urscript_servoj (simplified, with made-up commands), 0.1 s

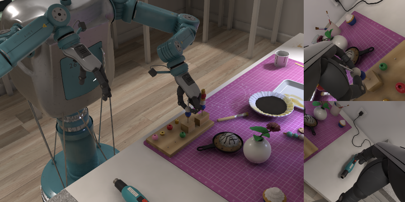R joints 113 48 -69 137 78 -103 84, 429 -164 279, 0 0 -100, 100 0 0, 96, tips 15 -12 123, 21 106 124, 4 106 125. L joints 82 35 -74 108 41 -82 65, 575 115 99, 0 0 -100, -100 7 0, 8, tips 18 -31 107, 18 -62 108, 6 -45 63. Torso joints 200. Camera 1152 -681 828, -56 60 -57, 74 67 -4
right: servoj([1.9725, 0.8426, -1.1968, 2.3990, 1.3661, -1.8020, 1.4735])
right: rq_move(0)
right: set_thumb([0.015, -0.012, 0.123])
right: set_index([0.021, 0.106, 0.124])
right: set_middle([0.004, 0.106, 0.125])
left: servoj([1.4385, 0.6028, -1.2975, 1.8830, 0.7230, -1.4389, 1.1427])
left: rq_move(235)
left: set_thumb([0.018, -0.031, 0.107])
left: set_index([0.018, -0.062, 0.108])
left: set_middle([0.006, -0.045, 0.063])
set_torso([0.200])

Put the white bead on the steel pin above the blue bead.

left: servoj([1.4385, 0.6050, -1.2972, 1.8835, 0.7257, -1.4336, 1.1355])
left: rq_move(230)
left: set_thumb([0.018, -0.029, 0.107])
left: set_index([0.018, -0.063, 0.108])
left: set_middle([0.006, -0.044, 0.063])
